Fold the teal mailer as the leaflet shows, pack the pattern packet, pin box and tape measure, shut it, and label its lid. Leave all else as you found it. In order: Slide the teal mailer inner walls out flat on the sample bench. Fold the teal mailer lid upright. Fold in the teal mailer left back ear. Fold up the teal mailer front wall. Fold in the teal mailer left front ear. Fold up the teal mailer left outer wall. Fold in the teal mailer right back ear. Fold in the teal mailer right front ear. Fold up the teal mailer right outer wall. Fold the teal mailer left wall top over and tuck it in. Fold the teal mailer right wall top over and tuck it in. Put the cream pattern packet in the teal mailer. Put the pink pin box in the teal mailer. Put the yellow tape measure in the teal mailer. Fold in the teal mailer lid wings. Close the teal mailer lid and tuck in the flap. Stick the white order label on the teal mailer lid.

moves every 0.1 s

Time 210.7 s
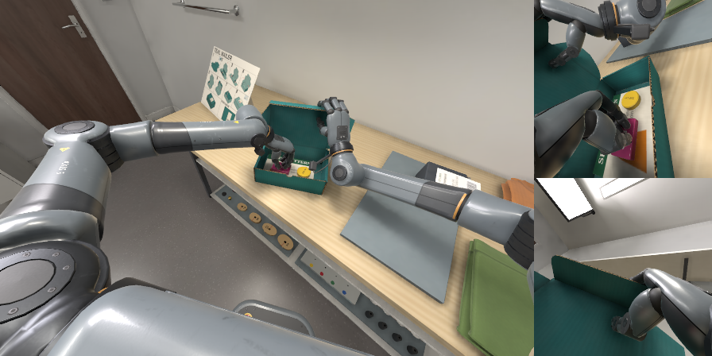C549 R546577386481517597504402518039t518519623i526575624m506574624r485573621e610566274 L515617367500600501404500471006t517464623i525442625m506442625r486441621e415556316

Rt498477498m500509498 Li500500501
R501504504t499494499i500504500m500501501r500502501
Rt500510501i500500502m500497502r500496503
Rt501497502m500497502 Lt501503501i500499500
Rt501497501i500499502m500497501 Li500498500
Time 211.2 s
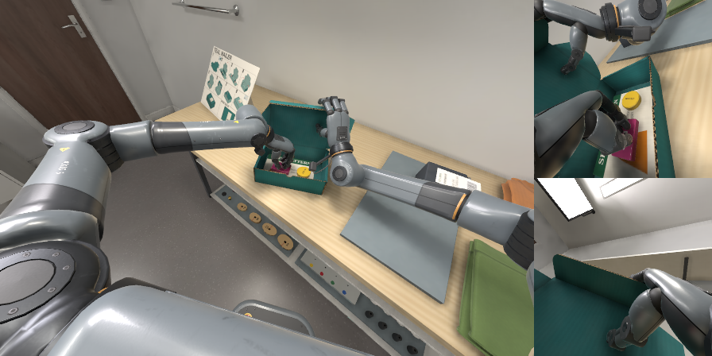C549 R546577386481517597504402518060t516505623i527584623m506580624r484580621e610566274 L515617367500600501404501471006t517465624i524443625m506442625r486441621e415556316

Rt501500500i500499501
Rt500511500
Rt500512500i500499500
Rt500507500i500495500m500498500r500498500
Rt501520498i499486499m500494499r500497500
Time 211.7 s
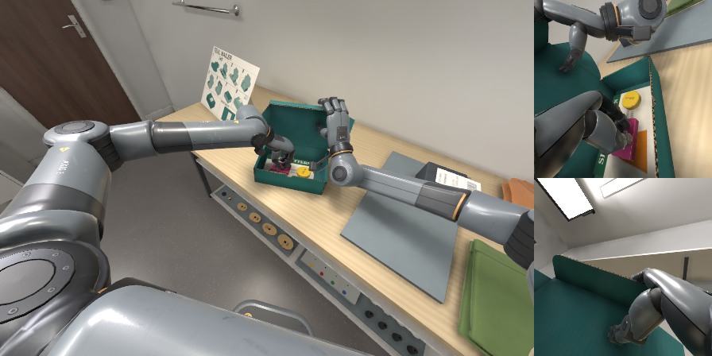C549 R546577385481517597504402519053t517511624i527583624m506577624r485578621e610566274 L515617367500600501404500471006t517465624i524442625m506442625r486441621e415556316

Rt502535493i498478497m500489498 Lt500503502
Rt502534492i498480497
Ri499482497m500488498r500498500 Lt500503501
Rt498476505i501507501m500508501r500503500
Ri501510501m500511501r500503500
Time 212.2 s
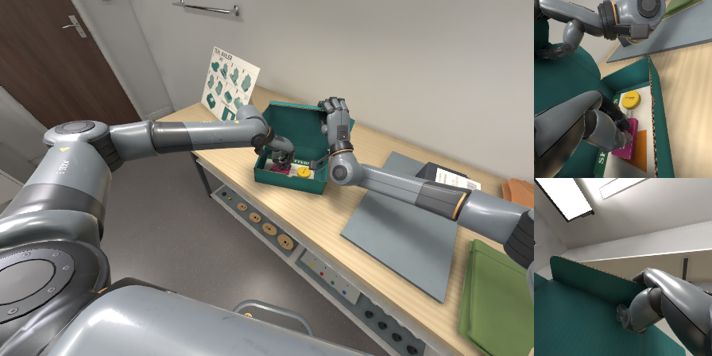C549 R546576386481516597504402517012t519541618i526571624m506570624r485575621e610566274 L515617367500600501404500471005t517463624i525441625m506442625r486441621e415556316

Ri501511501m500512501
Rt499487501i501506500m500504500
Rt499491500m500499500 Lt501504501
R502505506t498490500i500502500m500499500r500502500
R503506508501500500500t498491500 Li500500499
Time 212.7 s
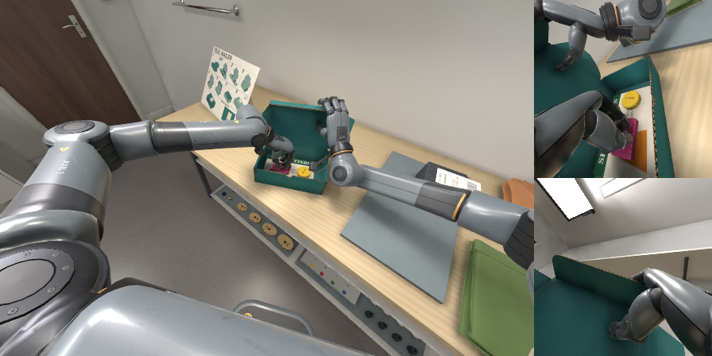C549 R546577386481517597504402519048t518516623i527583625m506580624r485578621e610566274 L515617367500600501404500471006t517464624i524442625m506442625r486441621e415556316

R503507510t498490500i500502500m500503500r500504500
R504507511501499500500t498491500i500501500 Lt500505501
R504507511t498490500i500502500m500504500r500504500 Li500500501
R504508511501499500500t498491500
R504509511t498490499i500502500m500504500r500504500
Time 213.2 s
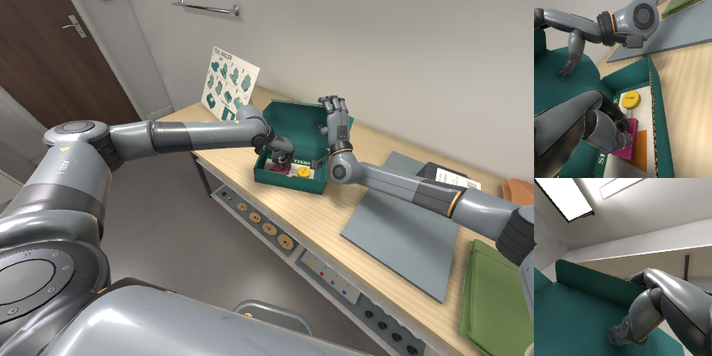C549 R547578389479516597504402517061t517508624i527587625m506583624r484583621e608567276 L515617367500600501404500471006t517464624i524442625m506442625r486441621e415556316

R504508511501499500500
R504508511t498490499i500502500m500504500r500504500
R504509511501500499500
R503509509501500499500r500502500 Li500499500
Ri500498501
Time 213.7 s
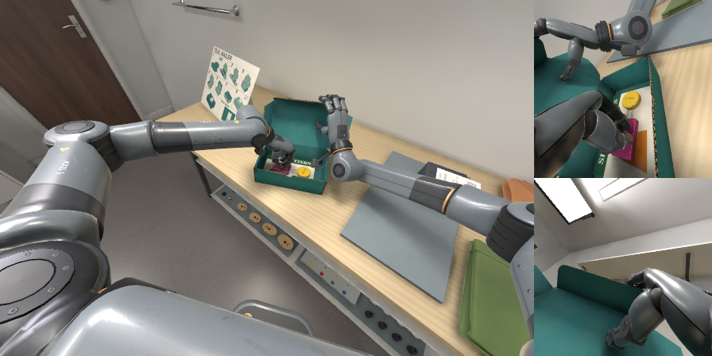C549 R548579392478514596504401515069t518504623i528592624m506588624r484588621e606567278 L515617367500600501404500471006t517465624i524442625m506442625r486441621e415556316

R502507505500500500500t498495500r500499500
Rt499504500i500495500m500498500r500495500
R501506504t499511500i499491500m500496500
Rt500519499i499488500m500494499 Lt500505501
Rt500514500m500496500 Li500499500
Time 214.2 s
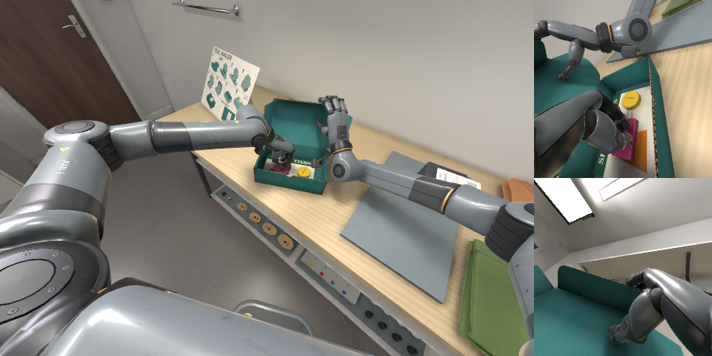C549 R548580393477514596504401515055t517514624i527587625m506584624r484584621e606567278 L515617367500600501404500471006t517464624i524442625m506442625r486441621e415556316

R500506499t500506500i500494501m500499500
R498509490498500500500t500495500i500499500m500502500r500502500
R496510483495501501500t499488500i500501500m500503500 Lt500505501
R495510481493503501500t500487500i500502500m500503500r500503500
R495510482490506501500t500491500r500501500
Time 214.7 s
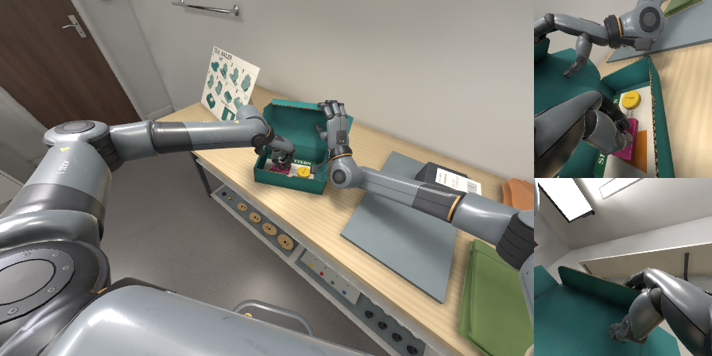C549 R546582386479518596505402520060t517511624i527588625m506588624r484589621e609568274 L515617367500600501404500471006t517465623i525442624m506442625r486441621e415556316

R495509483487509501500i500499500e509502488
R495508485486509501500 Lm500499499
R496509488486508500500i500498500m500495501r501494500
R497510490487508500500r501492500
R497511491487508500500m500493500r501490500
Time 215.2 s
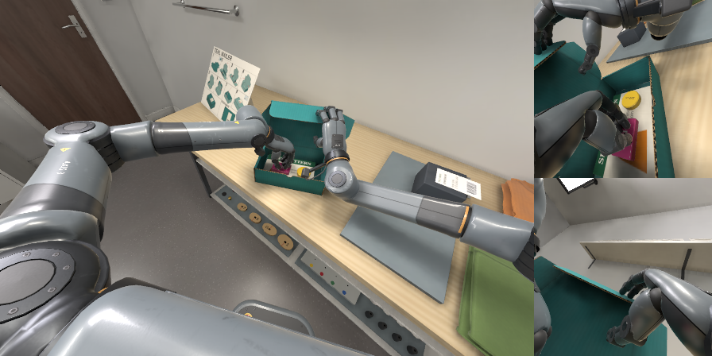C549 R544584377493538592509408539066t517507624i527587625m506592625r483593621e613569269 L515617367500600501404500471007t517465623i525442624m506441624r486441621e415556316

R498511494489506500500m500491500r501489500
Rm500492499r501489500 Lt500504501
R501506503497501501500m500494499
R501505503m500495499 Lm500501501
Rm500497500
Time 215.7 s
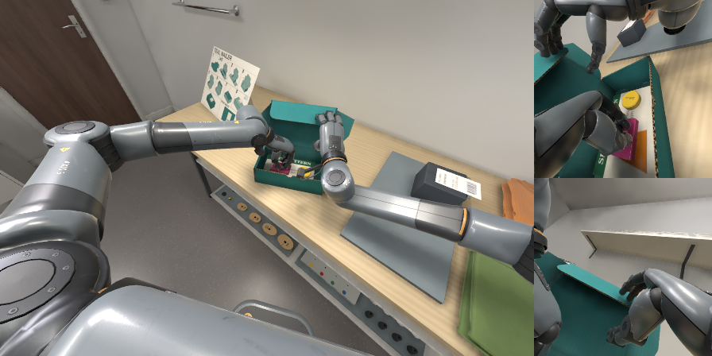C549 R543586374497546589511412546062t517507624i527586625m506584624r484586621e612570269 L515617367500600501404500471007t517465623i525442624m506441624r486441621e415556316

Rm500499500
Re499506498
R501504504m500501500r500496500e498519493 Lt499503502
Rr500497500e495530489
Rm500502500e493534487
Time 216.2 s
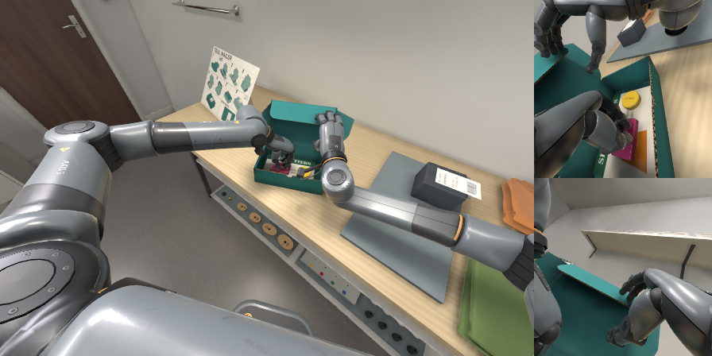C549 R543586374497546589512412546062t517507624i527586625m506584624r484585621e612576266 L515617367500600501404500471006t517464624i525441625m506442625r486441621e415556316

R501504503m500503500r500498500e491534486
Re488535486 Li500501500
Re485534486 Lt500504500
Rr500498500e488524490
hold
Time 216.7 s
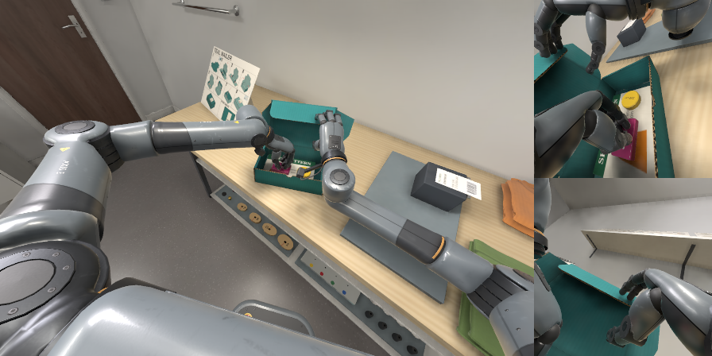C549 R543586374497547588511412547063t517507624i527586625m506587624r484587621e606592260 L515617367500600501404500471006t517464624i524442625m506442625r486441621e415556316

hold
hold
Li500499500
R500498498495501501500
R498489488488502503500
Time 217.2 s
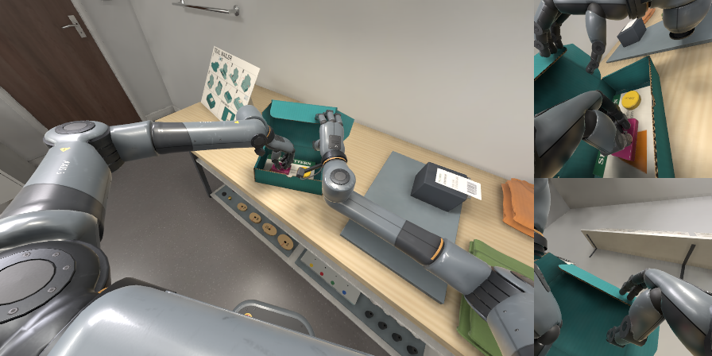C549 R543586374498547588512412547063t517507624i527586625m506587624r484587621e606593259 L515617367500600501404500471006t517465623i524442624m506442625r486441621e415556316

R498482481482502504500
R501480478480500504500i500501500 Lm500499500
R506480479480499504500
R510480480481497505500r500499500e518473498
R516486483481496506500t500505500i500496500m500495500 Li500499501
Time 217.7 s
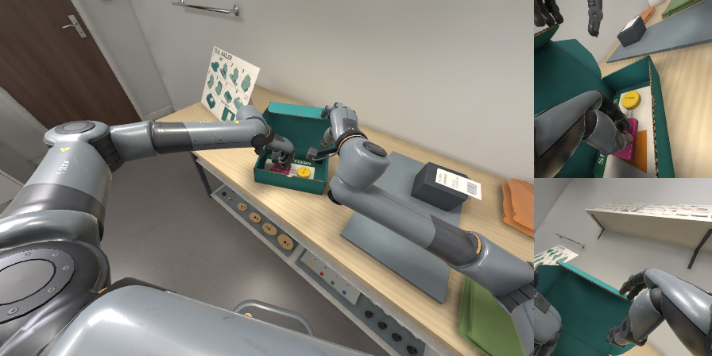C549 R544575361492574567518435574064t517507624i527587625m506587624r484585621e613584259 L515617367500600501404500471006t517465623i524442624m506442625r486441621e415556315

R524493487482496507500m500499500r500501500
R533502493483495509500t500505500i500495500m500501500
R540510498483495510500t500504500i500495500
R544514502483495510500t500504500i500495500
R544516505484495510500t500504500i500495500e515475476 Lt500502502
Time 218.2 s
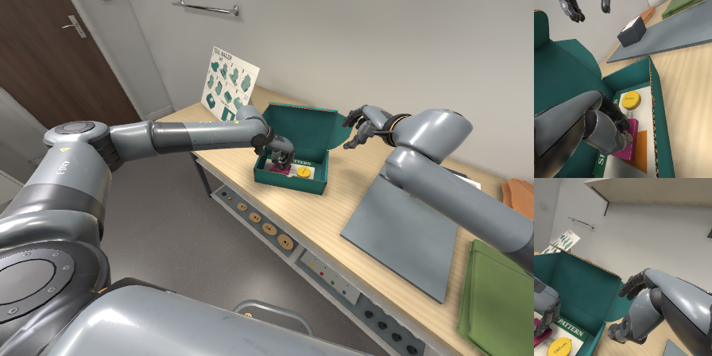C549 R562576356474588540518464592053t517513624i527580625m506587624r484585621e623571246 L515617367500600501404501471007t517465623i524443625m506442625r486441621e415556315

R542518509485495512500t500504500i500495500
R539520514486495513500t500503500i500495500 Li500498500
R536521519488495514500t500503500i499495500 Lt500503501
R533521523489495515500t500503500i499494500 Li500500499
R526521529490495515500t500503500i499494500 Lt500504500i500501500
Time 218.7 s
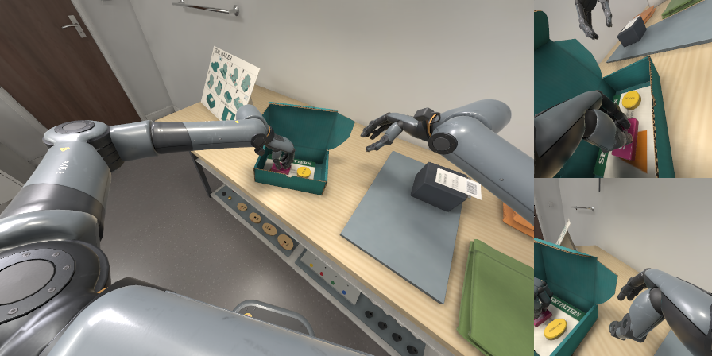C549 R580585361453586517514488598045t517518624i526573625m506587624r484585621e625566245 L515617367500600501404500471006t517464624i525441625m506442625r486441621e415556316

R516519538490496515500t500503500i499494500
R506517546491497514500t500503500i499494500
R500514551492497514500t500503500i499494500
R497511541494498510500t500503500i499494500
R497507521497500504500t500503500i499494500
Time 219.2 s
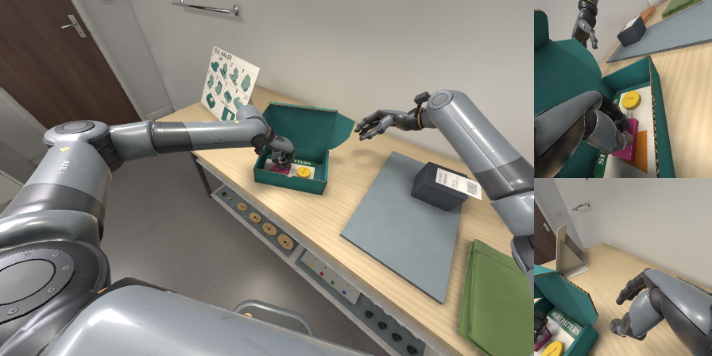C549 R584593383429570498506509599036t517522624i525562625m506587624r484585621e611569270 L515617367500600501404500471007t517465624i524442625m506442625r486441621e415556315

Rt500503500i499494500
R501501501t499503500i499493500 Lt499503501
Rt499504500i499493500
Li500499500
Rt500503500
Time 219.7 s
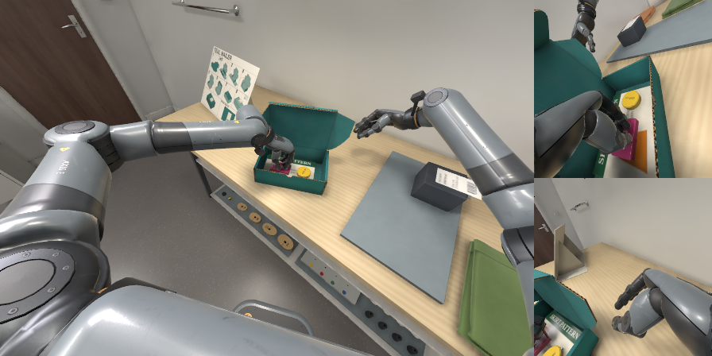C549 R584593384429570499508509599026t516527624i524553625m506587624r484585621e610569271 L515617367500600501404500471006t517465624i524442625m506442625r486441621e415556315

Rt500503500i500498499
Rt500504500
Rt500504500
Rt500504500 Lt499503501
Rt500504500
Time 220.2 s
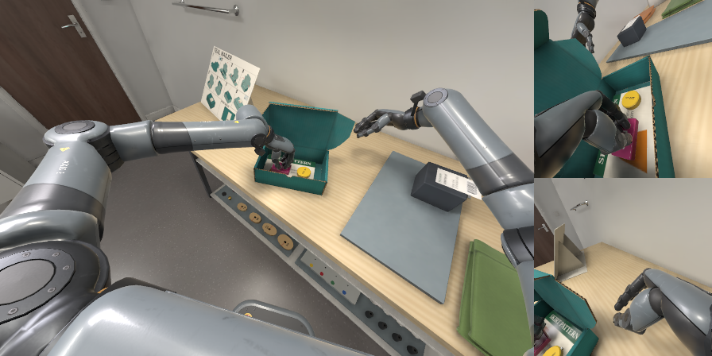C549 R584593384429570499508509599020t517533624i524551624m506587624r484585621e610569271 L515617367500600501404500471006t517464624i525442625m506442625r486441621e415556315

Rt500504500
Rt500504500
Rt500504500
Rt500504500
Rt500504500 Lt499504501
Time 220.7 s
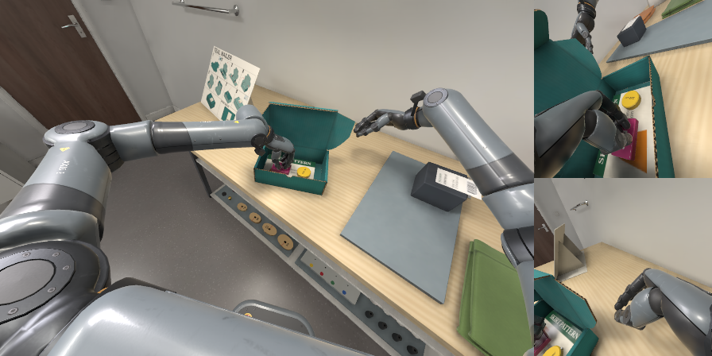C549 R584593384429570499508509599014t517538624i524551625m506587624r484585621e610569271 L515617367500600501404500471006t517464624i525442625m506442625r486441621e415556316

Rt500505500
Rt501510496i499494498m500496500r500498500
Rt500503499i500499500m500498500
Rm500495500r500495500
Rm500495500r500495500
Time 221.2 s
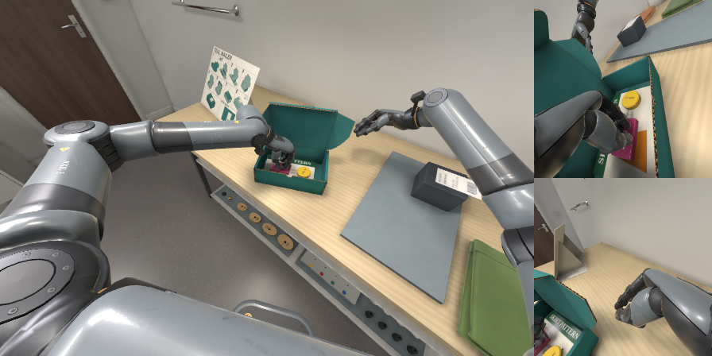C549 R584593384429570499508509599011t516541624i524552625m506584624r484583621e610569271 L515617367500600501404500471006t517464624i525442625m506442625r486441621e415556316

Rr500495500
Rt501502500m500495500r500495500
Rm500495500r500495500
Rm500495500r500495500
Rm500495500r500495500
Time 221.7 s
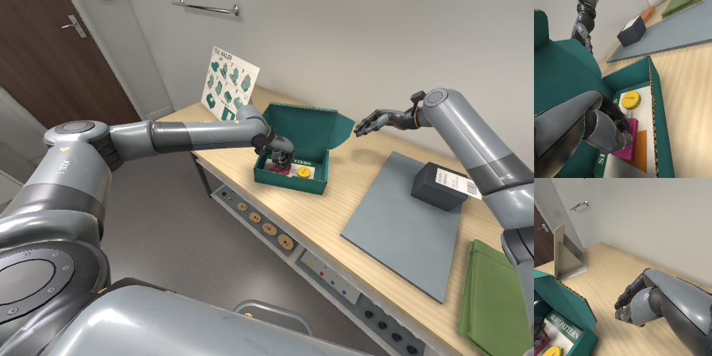C549 R584593384429570499508509599006t516541624i524552625m506575624r485574621e610569271 L515617367500600501404500471006t517464624i525442625m506442625r486441621e415556316

R498502502m500495500r500495500
R483505503m500495500r500495500 Lt499505500
R466508502501500500500m500495500r500495500
R466506493503500500500m500495500r500495500
R476502482506500500500m500495500r500495500
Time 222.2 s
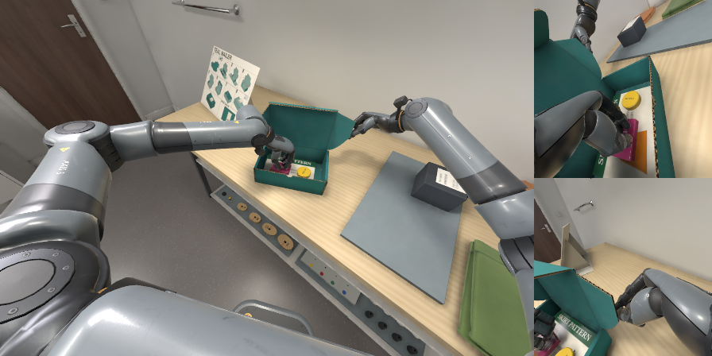C549 R572595382429570501508506600002t516541624i524553625m506567624r486566621e611573269 L515617367500600501404501471007t517466623i524442624m506442625r486441621e415556315

R484502476509500500500m500495500r500495500e518509469 Lt499503501
R485503474511500500500m500495500r500495500
R481504476512500499500m500495500r500495500 Lt500502502
R477504480514499499500m500495500r500495500 Lt500501502
R473503488515499500500m500495500r500495500 Li500498501
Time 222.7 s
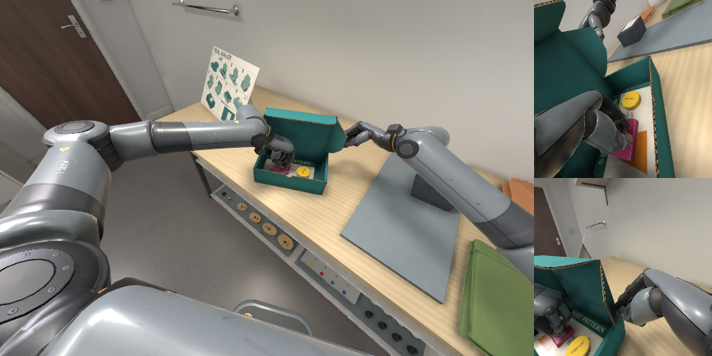C549 R564596370431570516508485599000t515543623i524553625m506560624r486560621e619578253 L515617367500600501404500470007t517465624i524442625m506442625r486441621e415556315

R471501495516500500500m500495500r500495500 Li500499500
R469498503516499500500m500495500r500495500 Li500501500
R470498509515499499500m500495500r500495500 Lt500501500i500501500
R476499513513500499500t501503499i500498499m500497500
R483501514511500500500t502516494i499491496m500497498
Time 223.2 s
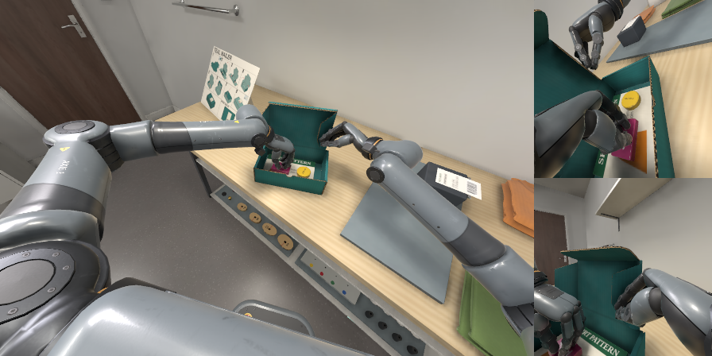C549 R550594372432564535507457590000t516541624i524552625m506551624r487552621e614589251 L515617367500600501404500471006t516464624i524442625m506442625r486441621e415556316

R491502510t504525489i499486493m500497497
R496502506502500500500t506536480i498479489m500494496
Rt507535480m500493496
Rt505526486i499484492m500496498
R502501504499500500500t504517491i499489495m500498499
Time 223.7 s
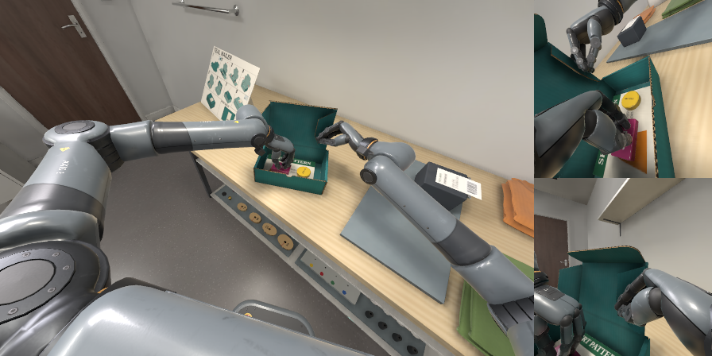C549 R548594373432562538506453588000t515546622i524551624m506552623r487552621e611592252 L515617367500600501404500471007t516465624i524442625m506442625r486441621e415556316

R510497503493497501500t503510495i499493497m500500501
R522491501486495501500t502505498i500496499m500502501 L498510500t501502500
R531486503482494501500t501501498i500499499m500503501r500502500 L498500500i500500499
R534484505481493502500t500496499i500502500m500503501r500503500 L497487499500499500500
R533481509482492502500t500487500i501512501m500508501r499509500 L491470493505496496500
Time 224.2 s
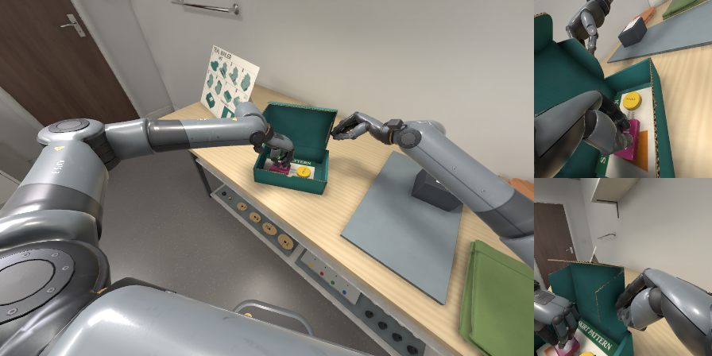C549 R561588373427567513499479598000t515542621i524553624m506556624r487554621e618574255 L514613366500600501405501469008t517466624i524442624m506442625r486441621e414555314

R530479512483491503500t500491501i501508501m500504501r500505500 L482460483509493493500t500501500i500498501m500498500r500498500
R517482515483491503500t500489501i501510500m500507500r499508500 L469466482505491491500
R503489517484492503500t501495501i500504500m500503500r500504500 L459476490498491490500t500502500i500497501m500497500r500497500
R497496514489495502500t501492501i501508500m500508500r499508500 L452486499491491491500i500497500m500497500r500497500
R498499507495498500500t501489501i501511500m500511500r499511500 L448491504486491491500i500498500m500499500r500499500
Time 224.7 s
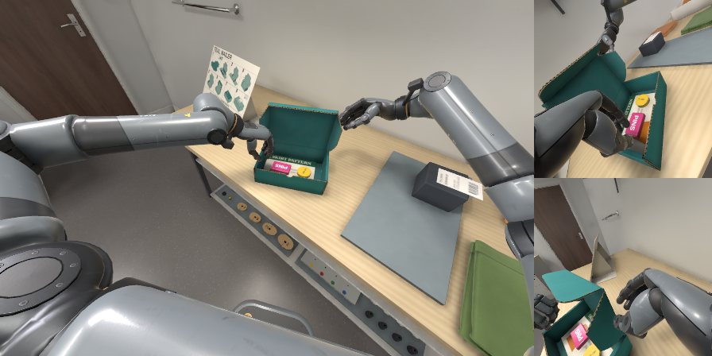C549 R566582379423562488486503599019t516529623i525565625m506564625r486563621e610566272 L497600361514599504411515456013t517468624i525439625m506438625r486438621e395545298

Rt501485500i501514500m500515500r499514500 L452492507485491491500t500504500i500495500m500496500r500496500
Rt500483500i501515500m500516500r499516500 L460490510485491491500t500502500i500499500m500499500r500499500
Rt500488500r499512500 L470489516484491491500t500506500i501494500m500494500r499494500
Rt500494500 L478488522484492492500t500501500i500499500m500499500r500499500
Rt501498500 L484489525484492492500t500506500i501494500m500494500r499494500e507504511
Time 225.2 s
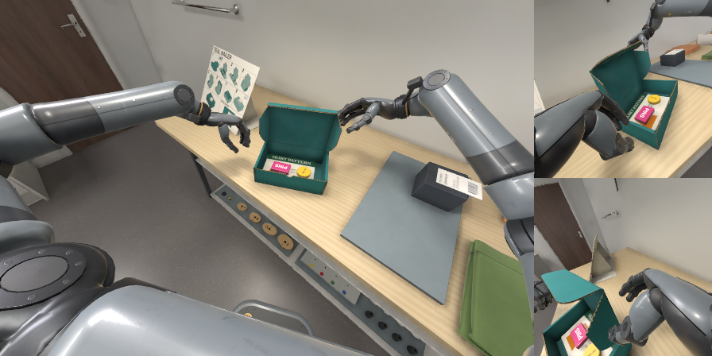C549 R566582379423563487486504599057t516510623i527584625m506584625r484583621e610565273 L478594368534592479424513437023t517473624i525434625m506434625r486434621e390542292

L487488526484492492500t500501500i500499500m500499500r500499500
L490487526485492492500t500506500i501494500m500494500r499494500
L494487528485493492500t500501500i500499500m500499500r500499500
L502487534485493492500t500506500i501494500m500494500r499494500
L510487539486493492500t500501500i500499500m500499500r500499500
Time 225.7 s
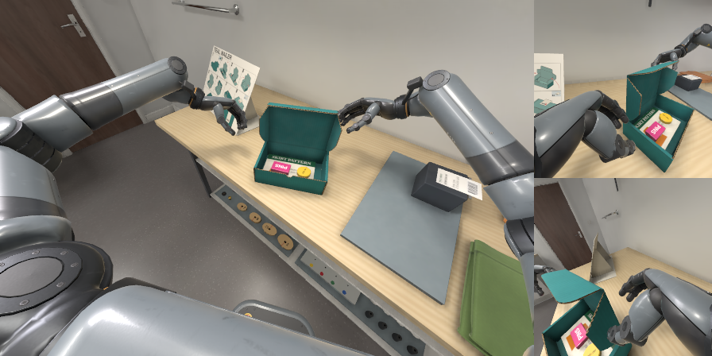C549 R566582380423563487486504599058t517509623i527584625m506584625r484584621e610565273 L476586384551576460434504425035t517478624i526427625m506428625r485427621e398547302

R501501500 L518486543487493493500t500506500i501494500m500494500r499494500
L525485543487493493500t500501500i500500499m500499500r500499500e547504535
L534489528491494495500t500506500i501495500m500494500r499494500
L539494510496496498500t500509500i501491500m500491500r499491500
L527498501t500509500
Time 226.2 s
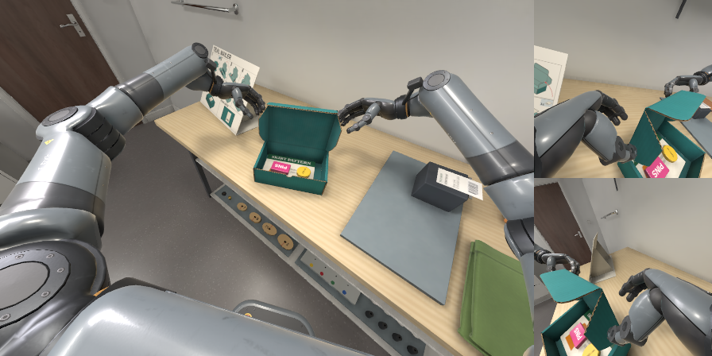C549 R566582379423563487486504599058t517509623i527584625m506584625r484584621e609565273 L492580397561563453441497419051t517486624i527419625m506419625r484419621e417550316

L510499499500499500500
hold
hold
hold
hold
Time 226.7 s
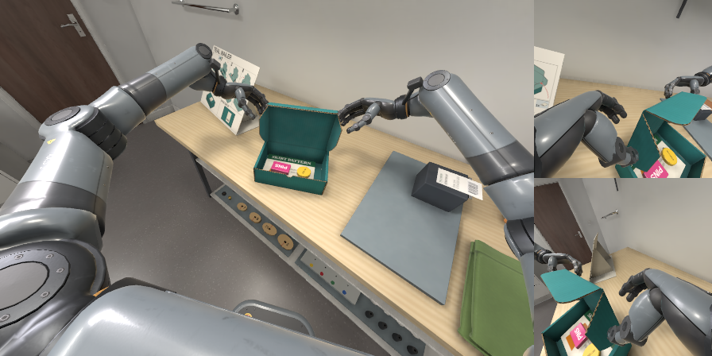C549 R566582379423563487486504599058t517509623i527584625m506584625r484584621e610565273 L493580397562563453442496419058t517490624i527416625m506416625r484416621e418550316

R500499499 L500499499
R500498498 L499498498
hold
R500499498
R500500499
